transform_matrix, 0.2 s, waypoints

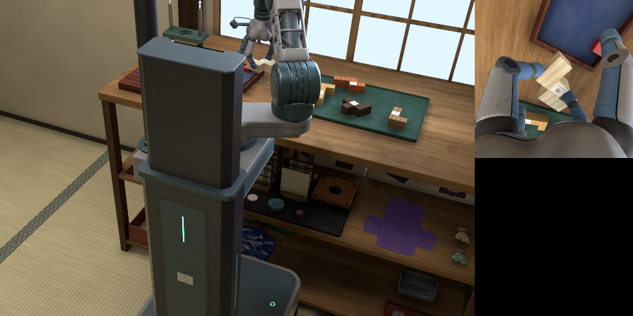R 548 89 883, 1 -1 -100, 92 -38 1, 49, tips 0 -34 157, 98 0 156, 0 34 157, -97 0 156. Base. Camera -1109 -482 1737, 75 29 -59, 38 -92 3
matrix: 0.382 0.924 0.006 0.548 0.924 -0.381 -0.012 0.089 -0.009 0.010 -1.000 0.883; gripper: 0.049; thumb: 0.000 -0.034 0.157; index: 0.098 0.000 0.156; middle: 0.000 0.034 0.157; ring: -0.097 0.000 0.156
base: 0.000 0.000 0.000

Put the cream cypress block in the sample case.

matrix: 0.257 0.966 0.008 0.542 0.966 -0.257 -0.012 0.145 -0.009 0.010 -1.000 0.883; gripper: 0.034; thumb: 0.000 -0.019 0.151; index: 0.097 0.000 0.156; middle: 0.000 0.008 0.146
